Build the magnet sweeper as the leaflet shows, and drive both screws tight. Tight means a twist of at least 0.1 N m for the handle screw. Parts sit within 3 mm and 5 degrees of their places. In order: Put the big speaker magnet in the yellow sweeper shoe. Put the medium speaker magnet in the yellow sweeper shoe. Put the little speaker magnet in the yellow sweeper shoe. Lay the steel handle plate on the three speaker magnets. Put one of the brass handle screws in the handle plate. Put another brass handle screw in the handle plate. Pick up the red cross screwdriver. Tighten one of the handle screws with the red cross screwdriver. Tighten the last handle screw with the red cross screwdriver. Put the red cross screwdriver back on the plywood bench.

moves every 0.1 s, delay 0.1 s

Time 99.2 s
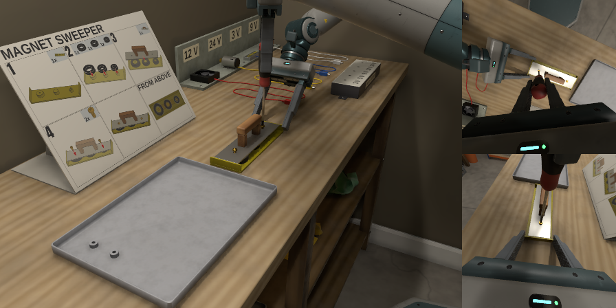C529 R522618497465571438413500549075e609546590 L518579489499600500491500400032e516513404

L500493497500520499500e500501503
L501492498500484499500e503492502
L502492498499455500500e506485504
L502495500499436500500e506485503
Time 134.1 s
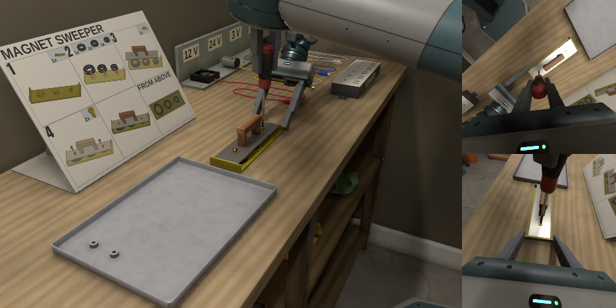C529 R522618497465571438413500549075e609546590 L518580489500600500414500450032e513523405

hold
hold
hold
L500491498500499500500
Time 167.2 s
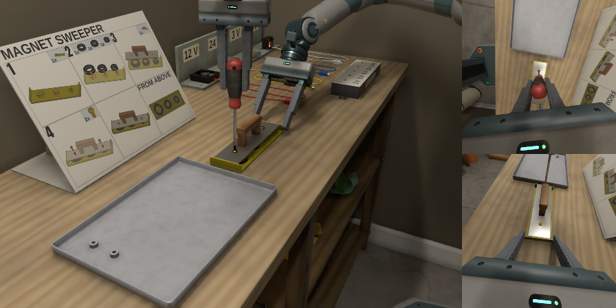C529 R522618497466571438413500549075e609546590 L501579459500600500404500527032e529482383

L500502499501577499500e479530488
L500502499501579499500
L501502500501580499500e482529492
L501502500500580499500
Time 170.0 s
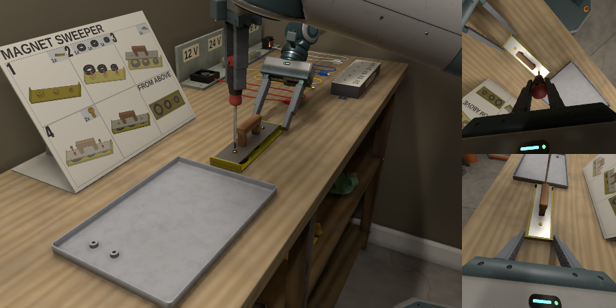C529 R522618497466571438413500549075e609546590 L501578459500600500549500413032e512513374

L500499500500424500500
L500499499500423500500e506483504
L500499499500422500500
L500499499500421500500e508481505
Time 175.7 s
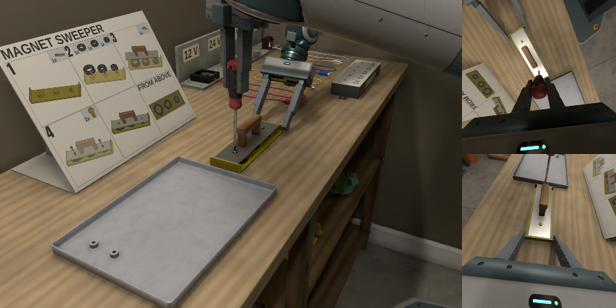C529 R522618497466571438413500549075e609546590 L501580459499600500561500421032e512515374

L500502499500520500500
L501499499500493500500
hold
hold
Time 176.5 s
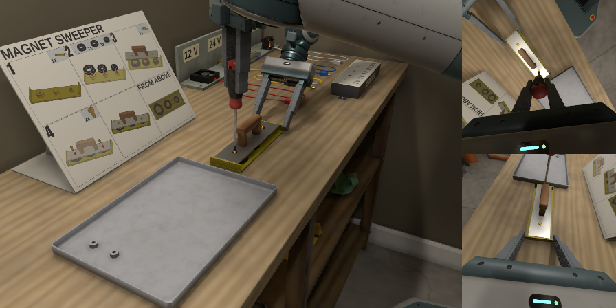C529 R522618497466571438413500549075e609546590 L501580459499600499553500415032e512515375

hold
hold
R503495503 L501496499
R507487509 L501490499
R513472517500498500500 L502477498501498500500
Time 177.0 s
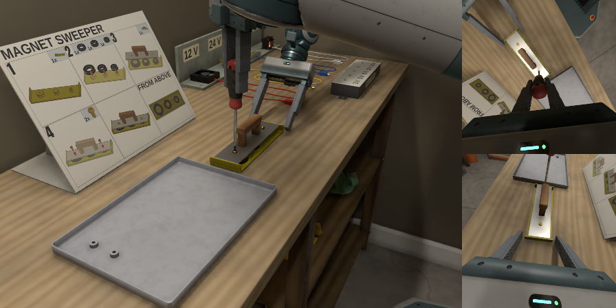C529 R522617498466571438413500549087e610546590 L501580459500600499553500415032e512515375

R519455523500495500500 L504462498503496500500
R521441516500492500500e525482508 L512457497509490498500e506483483
R519432498500489500500e510475502 L524463495516480496500
R515429475500488500500 L537477492523470492500
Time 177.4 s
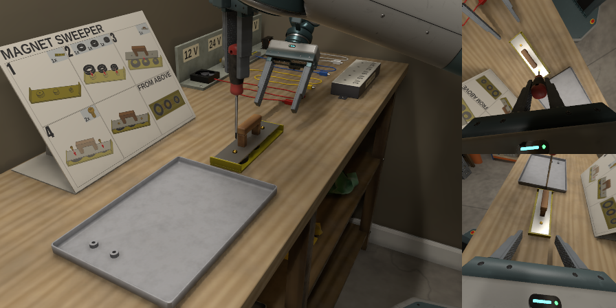C529 R527606504468571437411500545087e618543593 L502570459500600503557502418032e513511373

R509429455499487500500 L548493489530462486500
R506431442499486500460 L555506488533458480500e511532412
R504434437499486500460 L556515488534458475500
R503444434498487500468 L549518491530464475500
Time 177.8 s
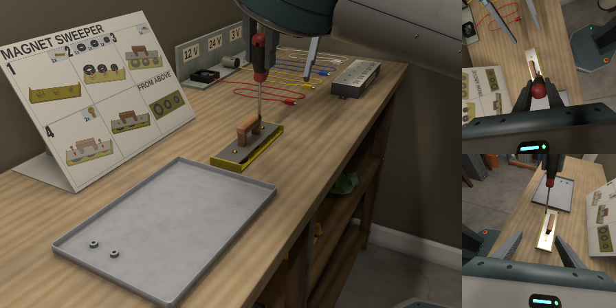C529 R530583493477570433406500533078e613533591 L515566457504594533584515448032e516514350

R501461433498488500500e451477470 L535517494522474479500
R499484435498490500500e451487469 L521513497515484485500
R497508440498492501500e454496470 L511509499508491491500
R497522449e460506474
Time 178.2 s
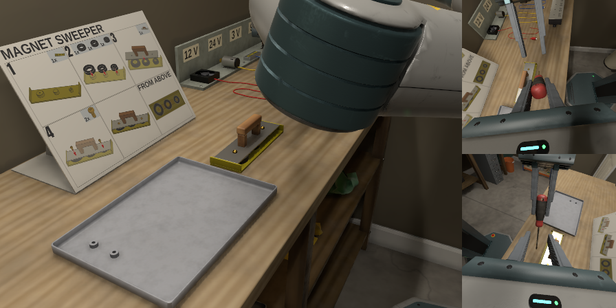C529 R530569472486570430402500519046e598524581 L528572454509580560598503482032e520526330

R498526460499497500500e468508479
R499522472
R500514483
R500507491
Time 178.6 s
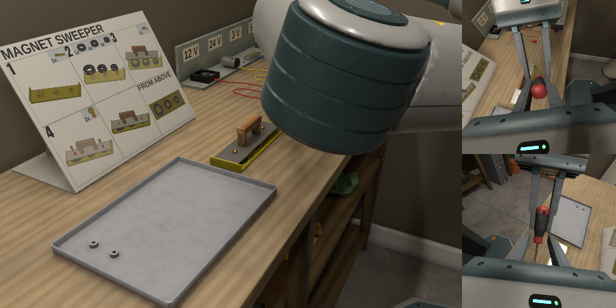C529 R529576457490569428401501515046e587525574 L529573454509577563599499486032e521528327

hold
R501501499500500501460
R501500500500500501460
R501500500500500500460
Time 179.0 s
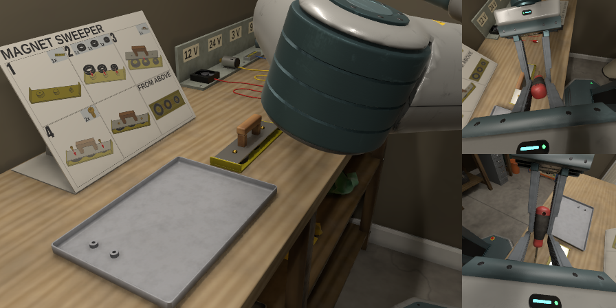C529 R529578455490569428401500514044e585526573 L529573454509577563599500486032e521528327

R501499501500500500490
R501499500500500500490
R501499500500500500490
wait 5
R501499501
R501500502
hold
hold
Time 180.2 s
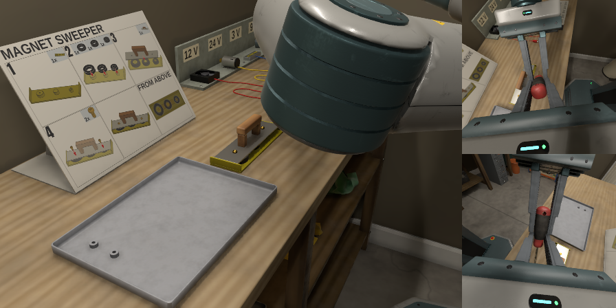C529 R529578455490569428401500514028e585526573 L529573454509577563599500486032e521528327

hold
L501499500
hold
hold
hold
L501499500
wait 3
L501499500500500500516
hold
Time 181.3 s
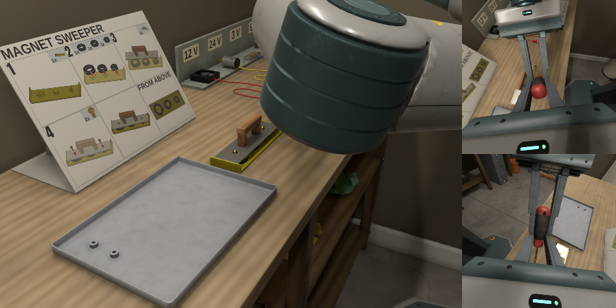C529 R529578455490569428401500514028e585526573 L529573455509577563599500486032e521528328

hold
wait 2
L501495496
L501488491
L499474480
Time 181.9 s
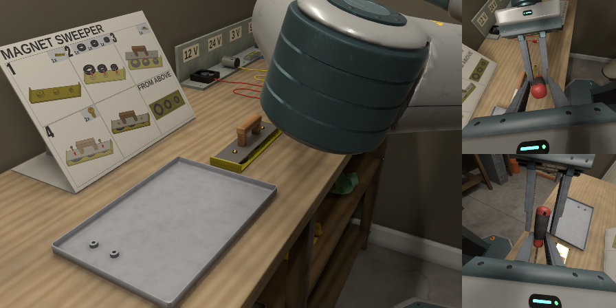C529 R529578456490569428401501514028e585527573 L529573454509577563599499486048e521528328

L497459467
L495449453496500501500
L495448442488500502500e523473477
R501499504501500501500 L495456432479500503500
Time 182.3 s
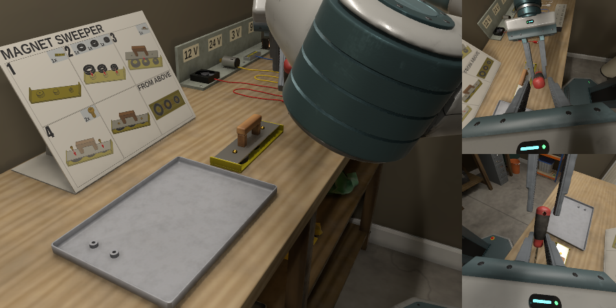C529 R529578456490569428401501514028e585527573 L527562445509578562599500486048e526526320

R499501511503498502500 L496467422470500504500
R496503528507494505500 L497479416465501504500
R491507547513489509500 L498489413463500505500e512472500
R488510565518484511500 L498495421466500505500e510477500
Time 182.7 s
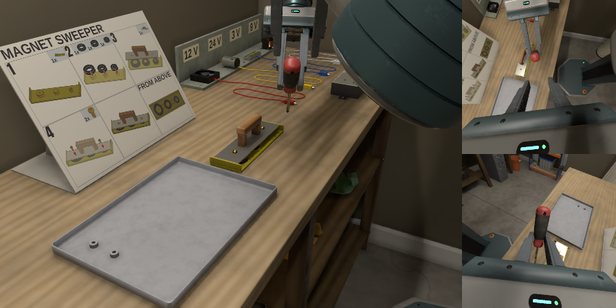C529 R528579459490571430401498512028e586527574 L525551421505592539599500486048e533516315

R485511576522481512500 L499498433471500504500e508483500
R485512582524479512500 L499498451478500503500
R484512584524478511500e508492504 L500499469485500502500
R484512585524477509500e505493502 L500500483
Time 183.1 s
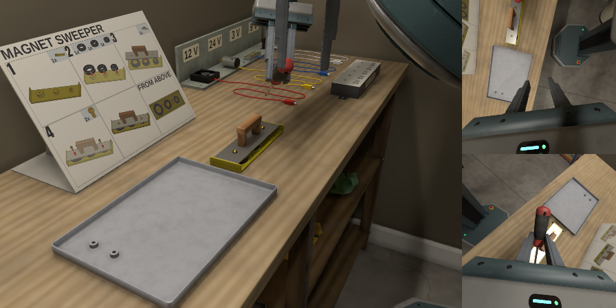C529 R524583481492583445402484491028e590526577 L525550399501600508599500486048e536510314

R484512586524476508500e503492500
R485514585524475506500
R485517584524475505500 L501499499
R487526575523475503500
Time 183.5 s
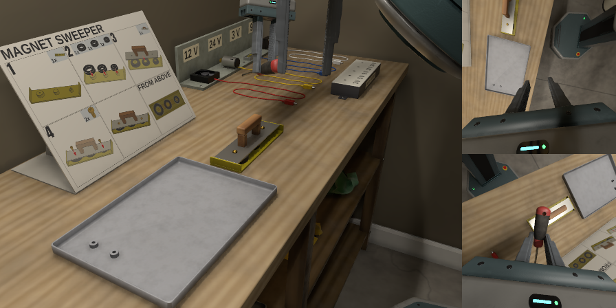C529 R518587508495594466410481461028e593524578 L524550395500600501599500486048e536509314

R489538564522476502500
R493549546520478501500e486512493
R496556530517481500500
R499555516513486500500
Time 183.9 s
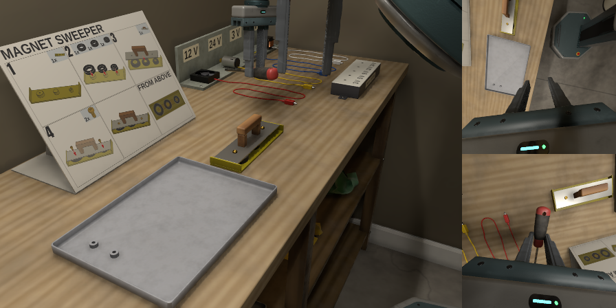C529 R514598530499599488425491435028e590527577 L524550395500600501599500486048e536509314

R500550507
R501539503
R501529501
R501519500
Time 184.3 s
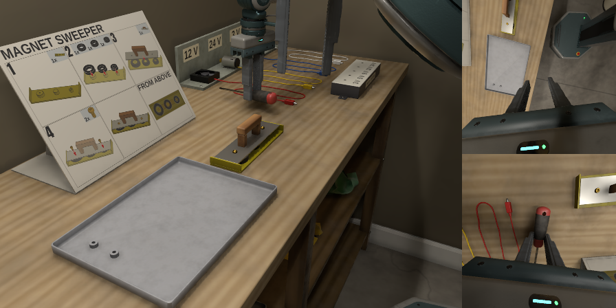C529 R513615534500600499433499426028e587533576 L524550394500600501599500486048e536509314

R501510500
R501504499
hold
hold
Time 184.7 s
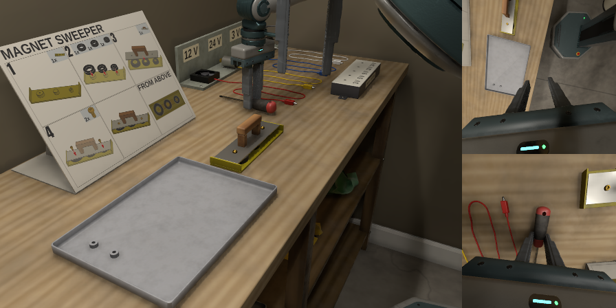C529 R513620534500600499433499426028e586536576 L524550395500600501599500486048e536509314

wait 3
L501499501
hold
hold
L502499501
hold
hold
R501499500500500500516
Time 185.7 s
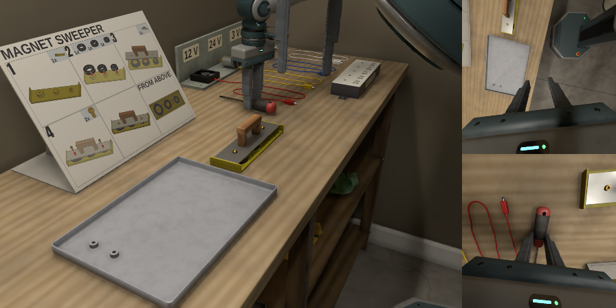C529 R513620534500600500433499426028e586536576 L524550395500600501599500486048e536509315

L501499500
hold
hold
hold
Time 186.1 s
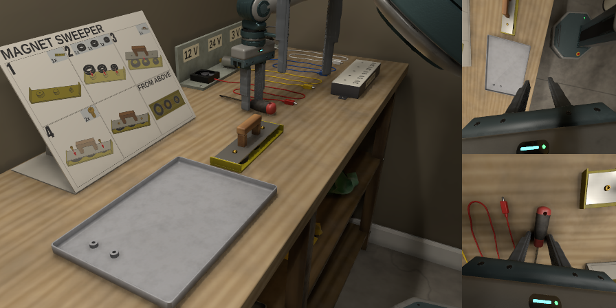C529 R513620534500600500433500426044e586536576 L524550395500600501599500486048e536509315

R501495500
R501489500
R502471499
R504451498e504473498
R510434496
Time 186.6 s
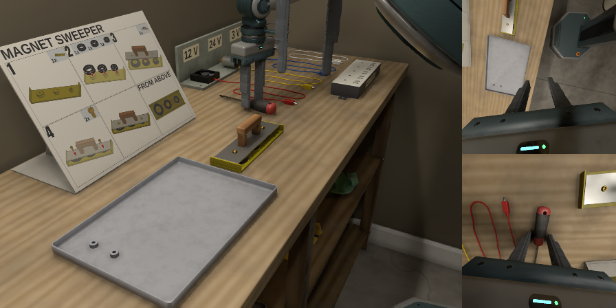C529 R513617534500600499433499426044e587534576 L524550395500600501599500486048e536509315

R518428494
R523434492
R524445493
R520462494
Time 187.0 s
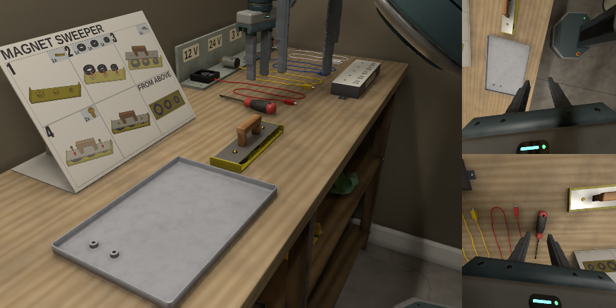C529 R517596532499600500433499426044e591523576 L524550395500600501599500486048e536509315

R514476496
R508488498
hold
hold
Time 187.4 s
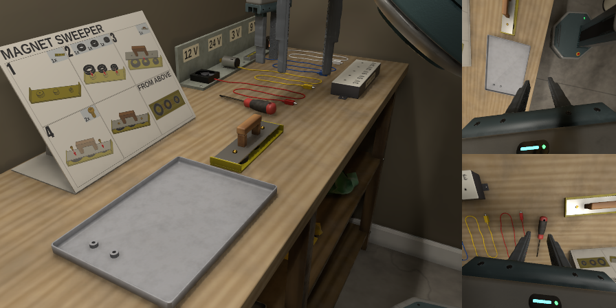C529 R522586531500600500433499426044e594518577 L524550395500600501599500486048e536509315

hold
hold
hold
hold
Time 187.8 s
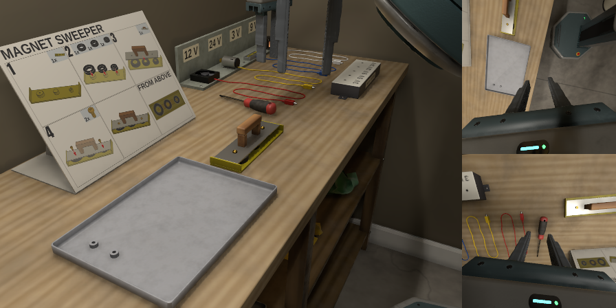C529 R523585531500600500433500426044e595518577 L524550395500600501599500486048e536509315

hold
hold
hold
hold
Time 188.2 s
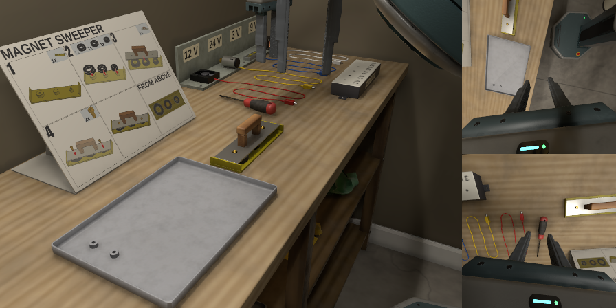C529 R523585531500600499433500426044e595518577 L524550395500600501599500486048e536509315

done
